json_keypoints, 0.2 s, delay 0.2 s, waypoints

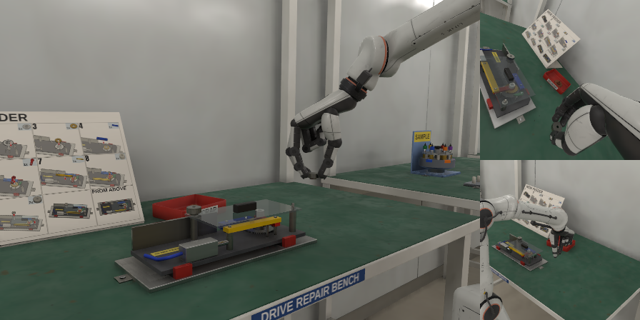R 512 262 130, 0 1 -100, 69 72 0, 18, tips 21 44 177, 34 83 178, 9 84 178, -14 61 80, -31 60 72. Camera -282 726 259, 94 -33 -12, -33 -94 0
{"arm": {"points": [511.9, 261.7, 250.5, 498.4, 248.6, 130.4, 524.9, 276.1, 130.5], "thumb": [21.2, 44.3, 176.5], "index": [33.6, 83.5, 178.0], "middle": [8.8, 84.2, 177.8], "ring": [-14.3, 60.8, 79.7], "little": [-31.4, 59.8, 72.4]}}

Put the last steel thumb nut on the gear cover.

{"arm": {"points": [440.8, 330.1, 250.5, 429.4, 324.4, 130.5, 450.4, 336.2, 130.4], "thumb": [23.5, 63.0, 170.5], "index": [31.8, 74.0, 175.0], "middle": [8.0, 74.5, 173.8], "ring": [-14.3, 61.7, 79.1], "little": [-30.7, 59.3, 72.6]}}
